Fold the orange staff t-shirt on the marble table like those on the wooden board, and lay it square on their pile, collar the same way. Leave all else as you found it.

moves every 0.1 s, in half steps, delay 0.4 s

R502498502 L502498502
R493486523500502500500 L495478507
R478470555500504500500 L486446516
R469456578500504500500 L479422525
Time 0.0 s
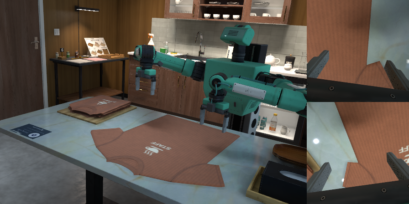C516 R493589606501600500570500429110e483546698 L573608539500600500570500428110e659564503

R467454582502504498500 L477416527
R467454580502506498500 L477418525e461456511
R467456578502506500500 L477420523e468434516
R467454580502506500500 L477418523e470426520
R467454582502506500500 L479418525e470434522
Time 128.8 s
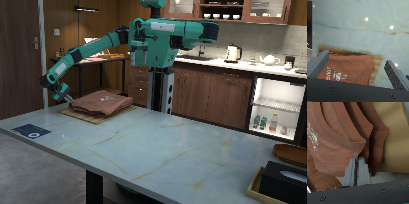C516 R378626661554570546447571455004e362561724 L480555634500600500451499413110e572504615

hold
R502488502495502507500
R506474501489504511500
R510464501486506516500
R515458504486506516500
R519454506486508518500
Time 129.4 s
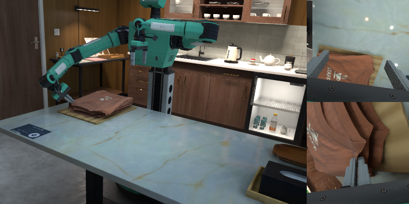C516 R378626661554571546446571454004e361560725 L480555634500600500451500413110e572504615

R525452505486508518500
R531450506486510518500
R533452508486510518500
R537452510486512520500
R542452511486512520500
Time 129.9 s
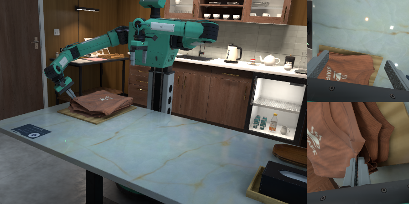C516 R382616662544583534434556450004e354554736 L480555634500600500451500413110e572504615

R544452513488512520500
R548454513488512520500
R548454515490512517500
R548456515492510515500
R550456512494510515500
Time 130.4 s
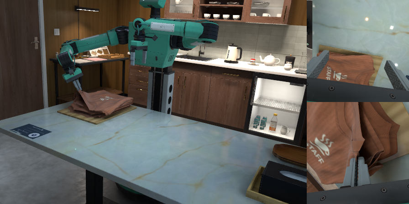C516 R391604664531593519420536451003e350549744 L480555634500600500451500413110e572504615

R550458512493508513500
R548460513493508513500
R546464513493508513500
R546466513495506511500
R544468513497506508500
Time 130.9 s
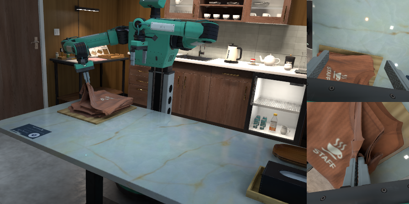C516 R404592667517598508411519458003e349545743 L480555634500600500451500413110e572504615

R540472511497506508500
R537474510497506506500
R533478510498504504500
R527480509498502504500
R517488504e504488483
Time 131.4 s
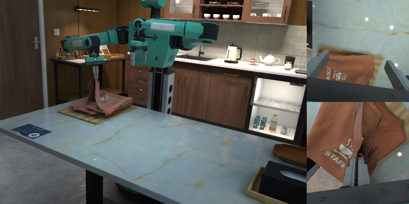C516 R416583670507600503407508463003e350542736 L480555634500600500451500413110e572504615

Re503492492
R502498502
hold
hold
hold
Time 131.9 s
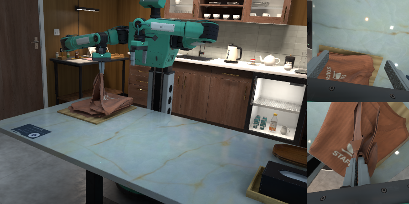C516 R422579672503600501406503465003e352540732 L480555634500600500451500413110e572504615

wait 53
R496508498500500498500
R491520495502498496500
R485528494503498494500
R483530492503498492500
R481532492503496490500
R479534490505494489500
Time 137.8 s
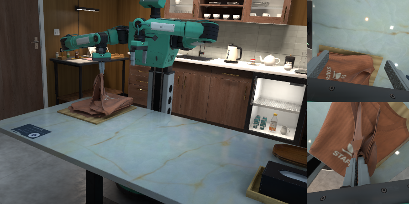C516 R422580672504600501407504465003e352540732 L480555634500600500451500413110e572504615

R477536489505494489500
R475538489505494487500
R471538489506494485500
R467536490508492483500
R462536488508492483500
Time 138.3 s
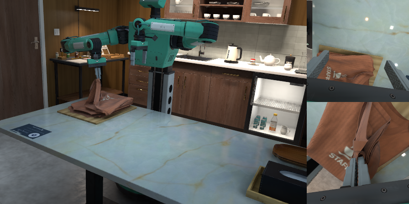C516 R416590669513599506409515461003e351546738 L480555634500600500451499413110e572504615

R460536489510492481500
R458534489510490481500
R456534489510490481500
R457534491512490480500
R459532491512490482500
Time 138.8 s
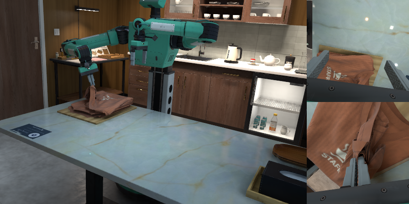C516 R408599665526596513414529457003e351549741 L480555634500600500451499413110e572504615

R459532493510490485500
R457532495510490485500
R459528495510490485500
R461526494510492485500
R463526494509492487500
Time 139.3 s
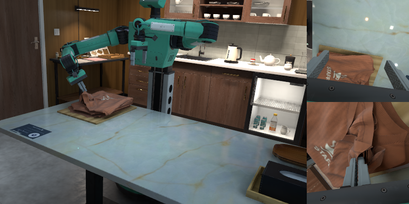C516 R396609662541587526426549454003e353553739 L480555634500600500451499413110e572504615

R465524496509492489500
R470522498507492491500
R471520497507492493500
R473518497507494493500
R480514498505494495500e518498462
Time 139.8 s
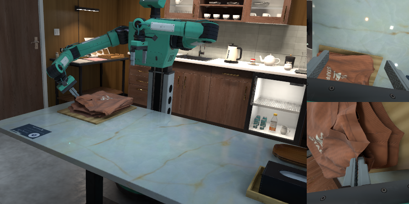C516 R384618660551577538439564454003e358558730 L480555634500600500451499413110e572504615

R490508499502496498500e509492475
Re507496487
R500498502
hold
hold
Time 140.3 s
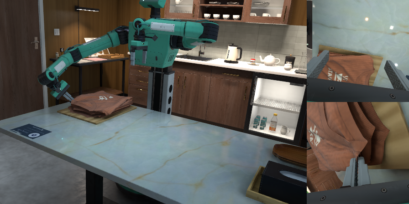C516 R377623659554571546446571454003e362558723 L480555634500600500451500413110e572504615

hold
hold
L484488520
L466478538
L450474552
L443476561
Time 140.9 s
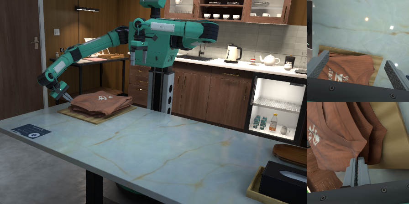C516 R377623659554571546446571454003e362558723 L480555634500600500451500413110e572504615

L437480566e416476502
L436484570500502500500e410476507
L437486568e413480510
L441488563
L450492554
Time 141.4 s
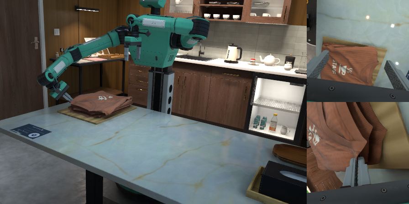C516 R377623659554571546446571454003e362558723 L467549647500600500451500413110e555498615

L463496543
L481498526
L495498511
hold
hold
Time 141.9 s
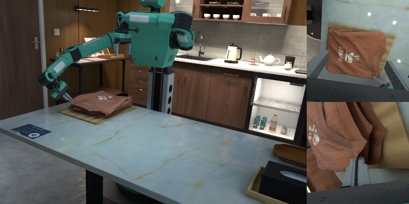C516 R377623659554571546446571454003e362558723 L452547663500600500451500413110e534494618

hold
hold
L504498500
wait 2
L504498502
hold
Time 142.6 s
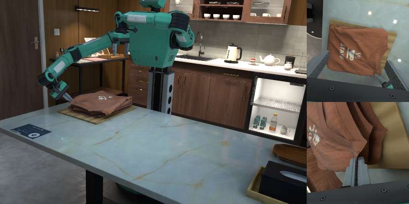C516 R377623659554571546446571454003e362558723 L451547664500600500451500413110e533494618

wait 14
R506500503
R513502505
R515504504
R513502505500500500519
R511498505
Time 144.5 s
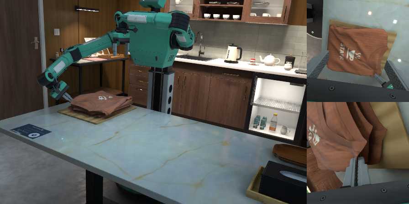C516 R377623659554571546446571454003e362558723 L451547664500600500451500413110e533494618

hold
R507492505
R509490505
hold
hold
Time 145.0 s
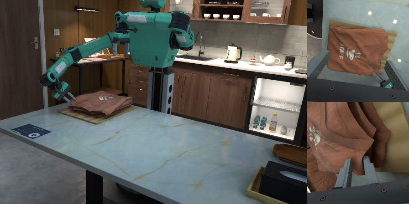C516 R379624660554571546446571454022e361559724 L451547664500600500451500413110e533494618

R495498495
R489500489
R482500484
R478496480
R475490477
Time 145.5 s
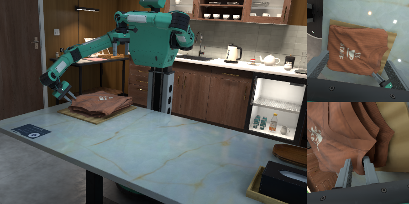C516 R380623660554571546446571454022e361558724 L451547664500600500451500413110e533494618

R471484475
R475472477
R478460480498500502500
R480450482491500511500
R480448486484500520500
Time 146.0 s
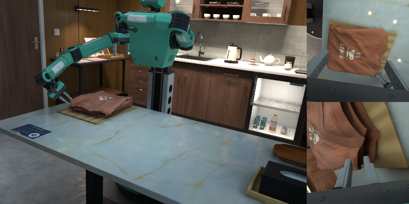C516 R373622654554570546446571454022e365557716 L451547664500600500451500413110e533494618

R487464493488500516500
hold
R502498500
hold
hold
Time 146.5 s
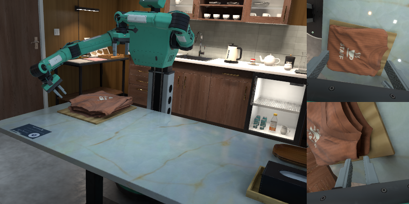C516 R367611650547579540440562449022e362550717 L451547664500600500451500413110e533494618

hold
hold
R504496504
hold
hold
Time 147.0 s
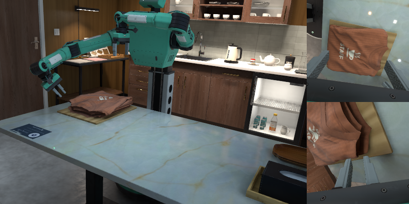C516 R367611649547579540440562449022e362550717 L451547664500600500451500413110e533494618

hold
R485500510500502498540
R464504520502504498540
R447508530502506498540
R442510535502508498540
R436514538504510498540
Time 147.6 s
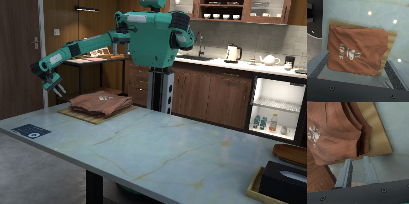C516 R367611650547579540440562449022e361550718 L451547664500600500451500413110e533494618

R434516538504510496500
R436516538502508496500
R442516535502506498500
R449516530502506500500
R459512525502506500500
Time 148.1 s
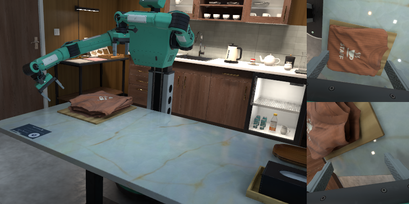C516 R351615658552576538438565455109e360550719 L451547664500600500451500413110e533494618

R480504516
R499498508
hold
hold
R507496505500500500500
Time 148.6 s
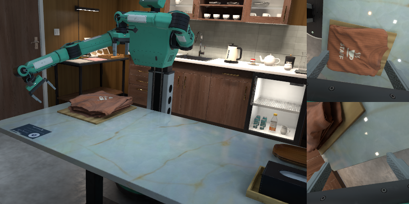C516 R336619665557574536437567460109e365551712 L451547664500600500451500413110e533494618

hold
R510490503 L504498500
R517476504496498504500 L508498499
R519464508495496505500 L508498499
R520460512495496505500 L508498501
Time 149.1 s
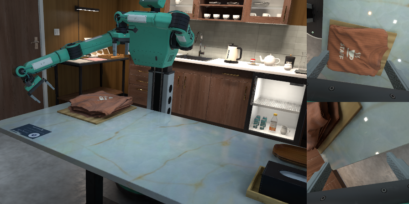C516 R335620665557574536437567460109e368551708 L451547664500600500451500413110e533494618

R521464504495496505500 L510498499
R523462503495496505500 L513500494
R535446504493494507500 L517500492
R549428508489490509500e467462562 L523498489
R564418513487490512500e467454564 L527496489
